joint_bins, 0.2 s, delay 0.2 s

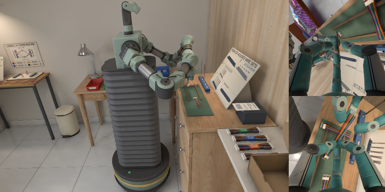R joints 55 54 -54 123 -108 76 -135, 425 -112 1070, 8 70 -71, 99 -12 0, 1, tips 0 -9 147, 7 4 147, -7 4 147. L joints 50 11 -34 112 -145 122 117, 426 -59 1106, -8 -70 -71, 8 70 -71, 26, tips 0 21 147, 18 -10 147, -18 -10 147. Torso joints 467. Base. Camera 228 -1411 1588, -9 89 -45, 99 5 -9

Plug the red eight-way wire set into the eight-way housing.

128 128 128 128 128 128 128 0 128 128 128 128 128 128 128 128 128 128 128 128 128 129 128 128 47 128 128 128 128 128 128 128 128 128 128 128 128 128
